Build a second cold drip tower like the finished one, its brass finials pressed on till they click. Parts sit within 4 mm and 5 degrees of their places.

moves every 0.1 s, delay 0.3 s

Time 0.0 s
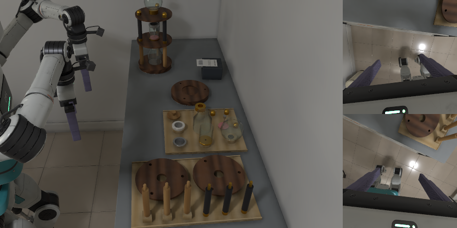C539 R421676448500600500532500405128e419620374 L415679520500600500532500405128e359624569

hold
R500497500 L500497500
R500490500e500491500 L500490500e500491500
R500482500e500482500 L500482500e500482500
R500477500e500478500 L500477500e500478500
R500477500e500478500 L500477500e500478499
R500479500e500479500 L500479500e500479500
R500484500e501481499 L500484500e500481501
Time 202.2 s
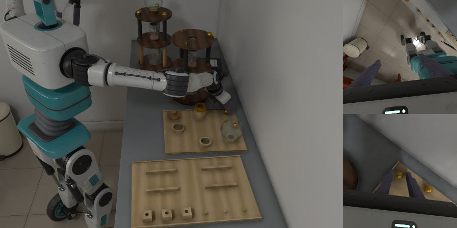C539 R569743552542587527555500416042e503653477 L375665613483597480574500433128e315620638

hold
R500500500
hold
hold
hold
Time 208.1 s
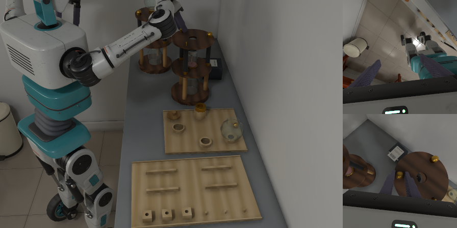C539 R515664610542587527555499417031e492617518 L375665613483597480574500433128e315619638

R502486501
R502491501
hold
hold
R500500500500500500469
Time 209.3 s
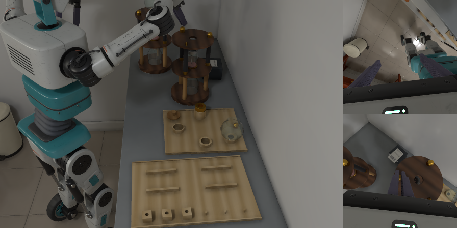C539 R516657611542587527555499417000e490615520 L375665613483597480574500433128e315619638

R500511500
R500514500
R500519499
R501525499
R502529499498500502500
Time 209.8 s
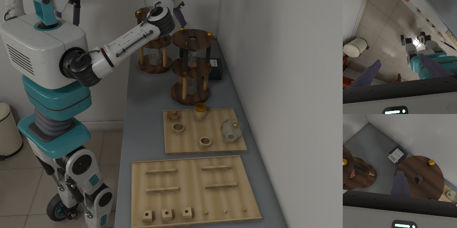C539 R516658611542586528555500417000e491616519 L374665613483597481574500433128e315619638

hold
R502530499
hold
hold
R502521499e499502504
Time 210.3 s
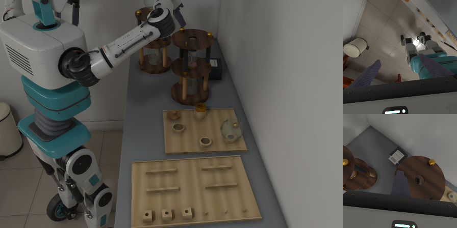C539 R515659611544584531555501417000e492616518 L374665613483597481574500433128e315619638

R502513499
R502504500
R501496500497500502534
R501495500499500501500
hold
hold
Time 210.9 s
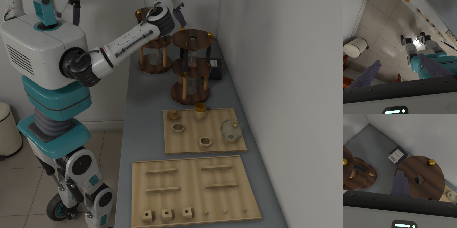C539 R515659611542586528555500417000e491615519 L374665613483597480574500433128e315620638

hold
R500500500
hold
hold
R500501500
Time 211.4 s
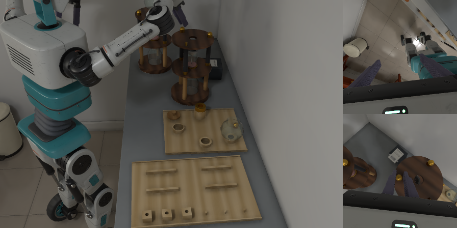C539 R516657611542587528555500417033e490614519 L375665613483597481574500433128e315619638

R499506499
R498513498
R498515498
R498514499
R498509499
hold
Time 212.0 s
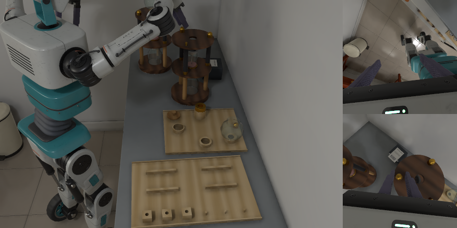C539 R515660611542587527555500417034e491615519 L375665613483597480574500433128e315619638

hold
R500500500500500500482
hold
hold
hold
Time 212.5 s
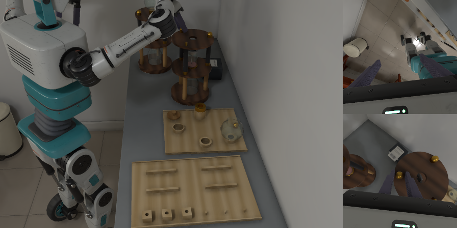C539 R514664610542587528555500417034e492617518 L375665613483597480574500433128e315620638

hold
R500499500500500500493
R500497500
R500496500
R500496500
R500496500
hold
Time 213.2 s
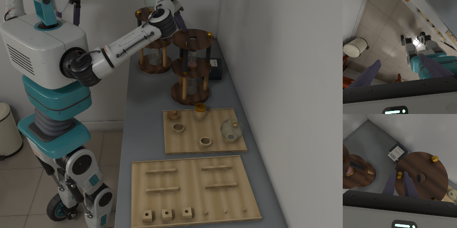C539 R515663610542587527555500417023e492617518 L375665613483597480574500433128e315620638

hold
hold
R499500500
R499502500
R499504500
R499504500500500500513
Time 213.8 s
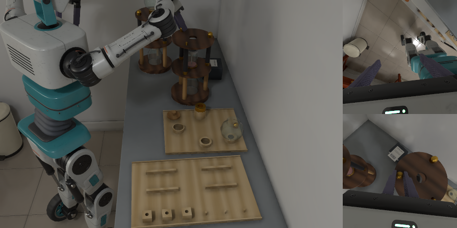C539 R515663610541587528555500417023e492616518 L375665613483597480574500433128e315619638

hold
hold
hold
R500500500
R500493500
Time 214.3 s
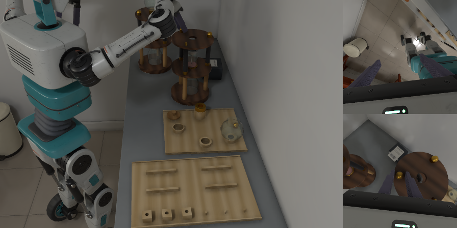C539 R514664610542586528555500417036e492617518 L375665613483597481574500433128e315619638

R500483500
R500471500
R500461500
R500453500
R500449500500500500506
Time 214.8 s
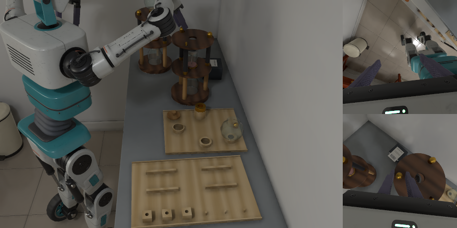C539 R514659610542587527555500417036e491616518 L375665613483597480574500433128e315620638

R500447500
R501447500
R505449497
R511454493500501500500
R519473487500506500500
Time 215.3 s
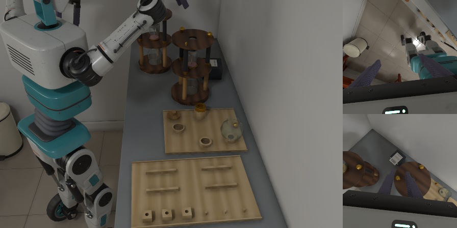C539 R515632610541587528555500417036e483606523 L375665613483597481574500433128e315619638

R526497482500512501500
R532518479500515502500
R534532478500516502500
R532537478500515501500
R530539478500513501500
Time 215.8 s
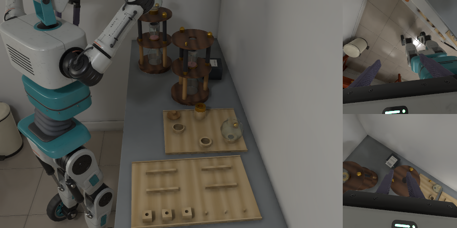C539 R523618604543588523545501411042e472600530 L374665613483597481574500433128e315619638

R529539478501513502500
R529540478501513502500
R528540477500512502500
R526540475500512502500
R524539474500513502500
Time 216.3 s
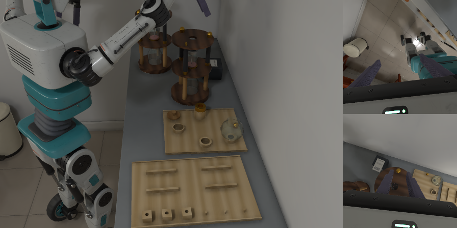C539 R541639592544589511520503402042e486608521 L375665613483597480574500433128e315620638

R523540473500513502500
R522540472500513502500
R520540471500513502500
R518540470500513502500
R517539469500512501500e509514483
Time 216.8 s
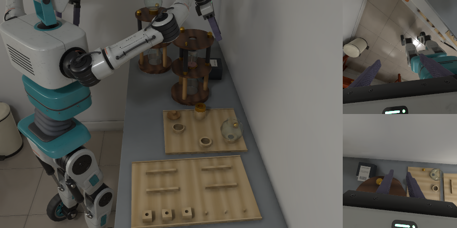C539 R555661578543591501496503400042e495618512 L375665613483597480574500433128e315620638

R516539468500512501500e508513483
R514539467500513502500
R512540466500513502500
R511539466500512502500
R511539466500512502500
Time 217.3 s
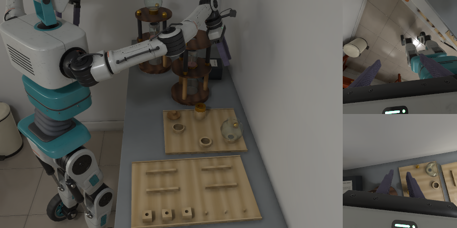C539 R564683561539592491471503404042e501627503 L375665613483597480574500433128e315620638

R510539465500512502500
R510539465500513502500
R510538466501513502500
R508537470501513501500
R507537474500512501500
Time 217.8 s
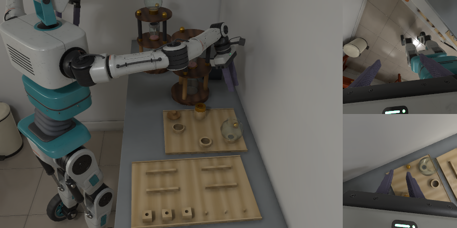C539 R571705542532593482449501414042e504636495 L375665613483597480574500433128e315620638

R505539481500507501500
R504540487
R503533493
R501522498
R500510500500500500500
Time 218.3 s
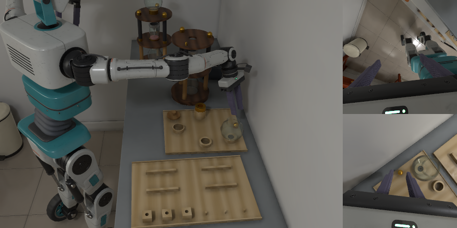C539 R575727528525594477434500425042e504646492 L375665613483597480574500433128e315620638

R500503500
R500500500
hold
R500500500
R500504500
R500510499
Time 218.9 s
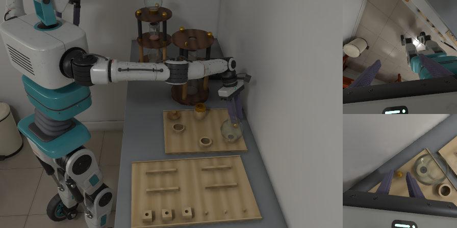C539 R575735526526594477434500425042e504651493 L375665613483597480574500433128e315619638

R499515499
R499517500499500499500
R500515500
R500511500
R500506500
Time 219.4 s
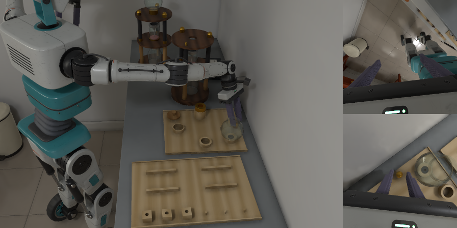C539 R575740526526594477434500425042e504653494 L375665613483597480574500433128e315619638

R500503500
hold
hold
R500500500500500500474
hold
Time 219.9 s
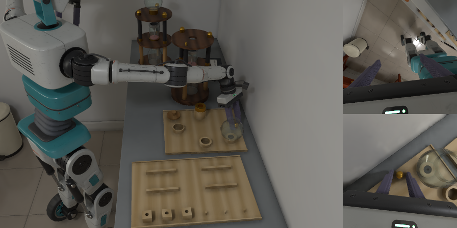C539 R575744526526594477434500425042e504656496 L375665613483597480574500433128e315619638

hold
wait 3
R500498500
R500492500
R500483501500499500500
R497473506500497500500
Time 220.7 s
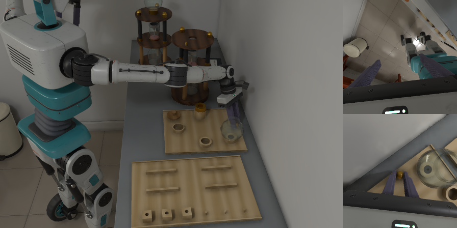C539 R575744526526594476434500425023e504656496 L375665613483597480574500433128e315619638

R495466513500494500500
R491460520500490501500
R489457526500487501500e500476497
R488456528500487500500
R487456528500487500500
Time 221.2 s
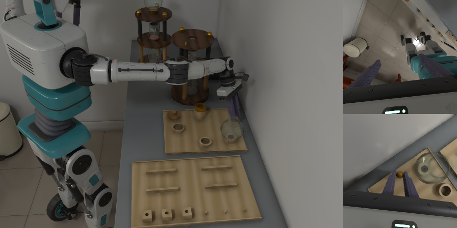C539 R574733529528594478438500422023e504650492 L375665613483597480574500433128e315619638

R487456529500486501500
R488456529500486501500
R486456527500486500500
R485455526500486500500
R484455524500486500500
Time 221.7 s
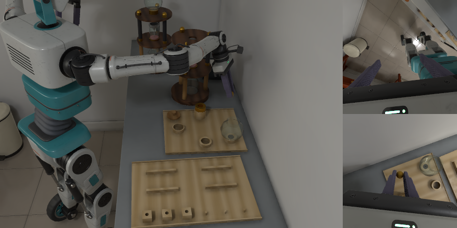C539 R567709544532594486459500409023e504638491 L375665613483597480574500433128e315619638

R482455523500486500500
R480455522500486500500
R479455520500486501500
R477455518500486501500
R476455516500486500500e492479505
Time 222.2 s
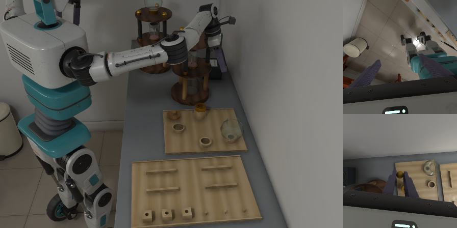C539 R558684558535594495485500401023e502628494 L375665613483597480574500433128e315619638

R475455514500486500500e491478504
R474455512500486500500e491480504
R472456511500486500500e491481504
R471457510500486500500
R471461510500484500500
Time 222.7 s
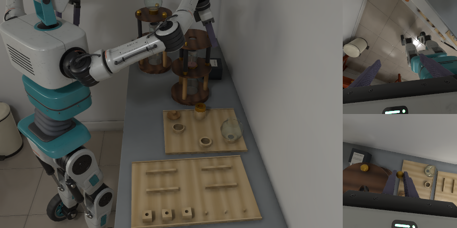C539 R546659567534594504513500401023e498618497 L375665613483597480574500433128e315620638

R472467509500483501500
R474477507500482501500
R477489506500483500500
R477511507500490500500
R477531506
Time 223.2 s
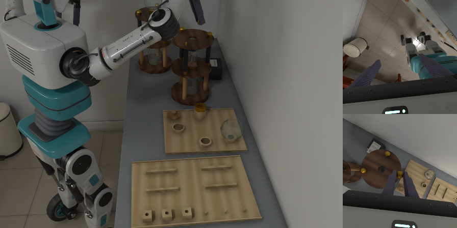C539 R530637573531594514541500409023e494608499 L375665613483597480574500433128e315620638

R485543504
R494545502
R498535500e507513491
R499523500e503506493
R499510500e501503497
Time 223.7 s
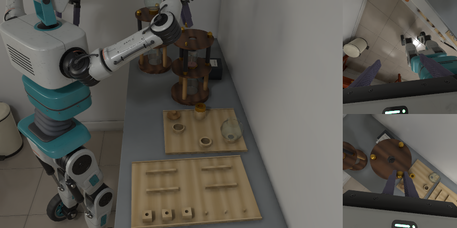C539 R518645576529594519555499417023e496612495 L375665613483597480574500433128e315620638

R500503500
hold
hold
R501506500
R501511500
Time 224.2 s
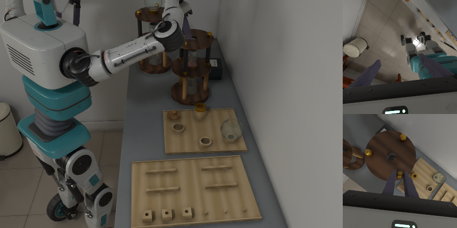C539 R517657576529594519555500416023e498616492 L375665613483597480574500433128e315620638

R501512499
R500509499
R500508500
R500507501
R500508500
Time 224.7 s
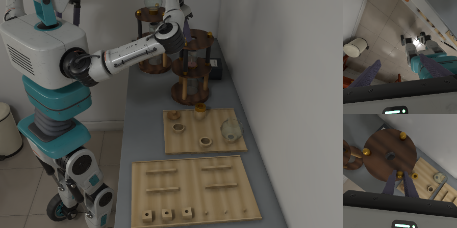C539 R518661576528594519555500416023e499618491 L375665613483597480574500433128e315620638

hold
hold
hold
hold
hold
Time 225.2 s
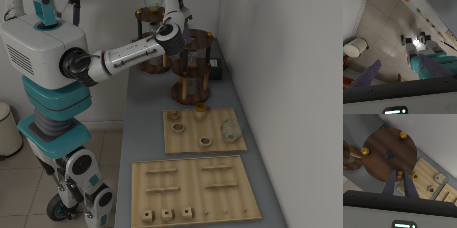C539 R518662576529594519555500416023e499619491 L374665613483597481574500433128e315620638

R500504500
R500506500500500500510
R500507500500500500508
hold
hold
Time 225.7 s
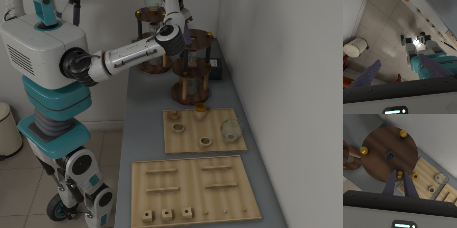C539 R518663576529594519555500416023e500619491 L374665613483597480574500433128e315620638

hold
hold
R500497500
R501492501
R503486502
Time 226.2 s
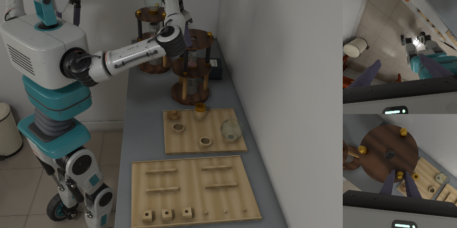C539 R518665576529594519555500416031e500620490 L375665613483597480574500433128e315620638

R504483502
R503485502
R501491501
hold
hold
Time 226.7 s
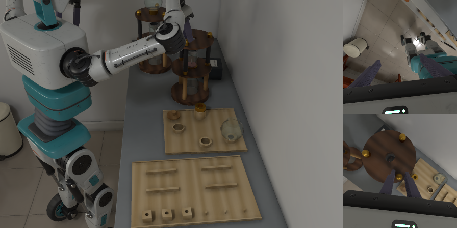C539 R519659577529594519555500416031e499618492 L375665613483597481574500433128e315620638

R500500500500500500469
hold
hold
hold
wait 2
R500501500
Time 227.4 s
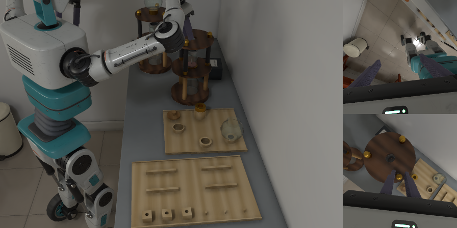C539 R519658577529594519555500416019e499617493 L375665613483597480574500433128e315620638

R500505500
R501509500
R501511500
R500516500
R501520500
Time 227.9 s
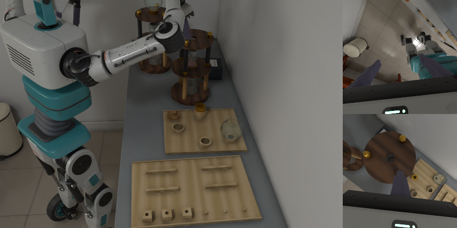C539 R519659577529594519555500416000e499618492 L375665613483597480574500433128e315620638

R501523499
R501524499
R502524499
hold
hold
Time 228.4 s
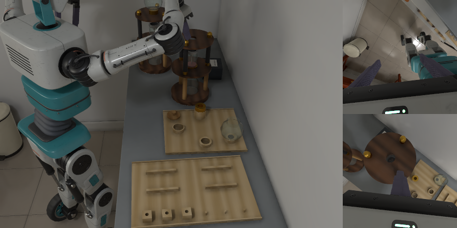C539 R519659577531593522555501416000e499619491 L374665613483597481574500433128e315620638

R502517499
R502510499
R502503500
R501496500498500501534
R500495500
hold
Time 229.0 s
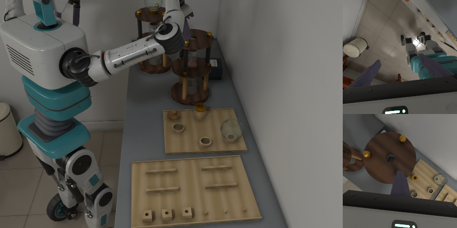C539 R519659577530593520555500416000e499619492 L374665613483597480574500433128e315620638

R500499500
hold
hold
hold
hold
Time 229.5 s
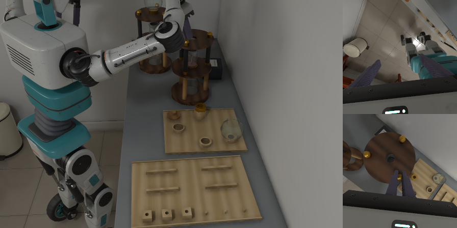C539 R519658577529594519555499416023e499618493 L375665613483597481574500433128e315620638

R500501500
R498507499
R497514498e501501494
R497517498e502504493
R497515498
R498509499
R499503499
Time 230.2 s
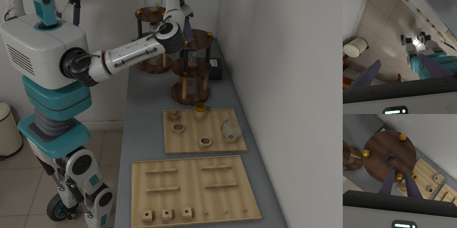C539 R519661577529594519555499416034e499618492 L375665613483597480574500433128e315620638

hold
R500500500500500500482
hold
hold
hold
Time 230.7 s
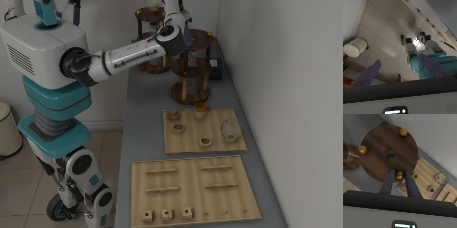C539 R518665576529594519555500416034e500620490 L375665613483597480574500433128e315620638

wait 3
R500499500500500500493
R500497500
R500496500
R500496500
R500496500
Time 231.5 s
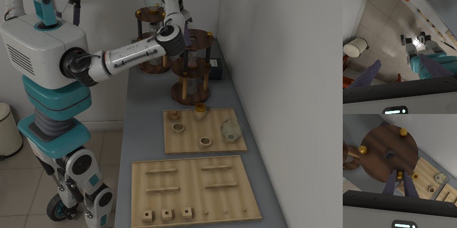C539 R518665576529594519555499416023e500620491 L375665613483597480574500433128e315620638

hold
R499497500501500500500
hold
R500498499
R500499499
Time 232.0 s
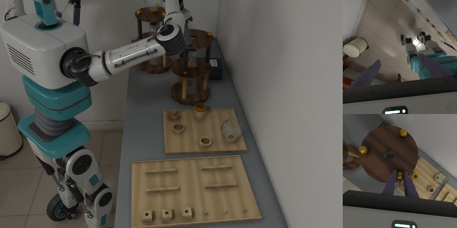C539 R518664576529594518555499417023e500619491 L375665613483597480574500433128e315620638

R499501499
R499503500
R500504499
R500503499499500500513
R499502500
hold
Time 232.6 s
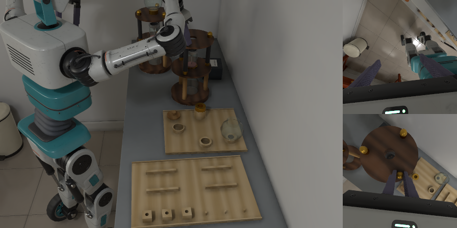C539 R518664576529594519555500417023e500620490 L375665613483597480574500433128e315619638

hold
hold
hold
R500497500
R500489500
